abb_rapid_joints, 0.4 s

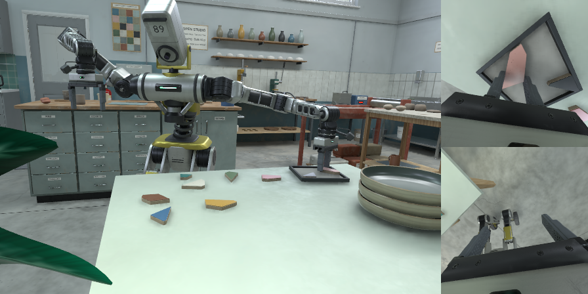R joints -16 131 32 125 -52 76 -132, 325 -240 240, 0 0 -100, 0 -100 0, 110. L joints 112 120 -112 85 -101 87 21, 163 660 31, 0 0 -100, 80 -60 0, 39. Torso joints 312. Base. Camera 1323 450 341, -96 -17 -21, -18 98 3
T_ROB_R: MoveAbsJ [-16.5,131.1,32.3,125.1,-51.7,76.0,-132.1], vmax, fine, tool0;
T_ROB_R: g_MoveTo 110.0;
T_ROB_L: MoveAbsJ [112.1,120.0,-111.5,85.4,-100.7,86.8,20.8], vmax, fine, tool0;
T_ROB_L: g_MoveTo 39.3;
Set_torso [312.1];
Set_base [0.0,0.0,0.0];

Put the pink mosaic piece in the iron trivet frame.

T_ROB_L: MoveAbsJ [112.1,120.0,-112.0,85.1,-100.7,86.2,20.7], vmax, fine, tool0;
T_ROB_L: g_MoveTo 30.9;
Set_base [0.0,-0.1,0.0];
